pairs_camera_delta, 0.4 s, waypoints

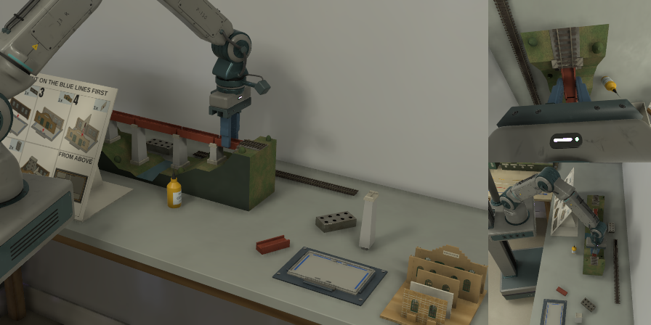R -33 -53 1762, -2 92 39, -50 33 -80, 23. Camera 788, 2 -92 -40

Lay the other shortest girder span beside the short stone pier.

position x=+0 y=-2 z=+0 rotation rx=-0.1 ry=+0.0 rz=+0.1 grip=+17
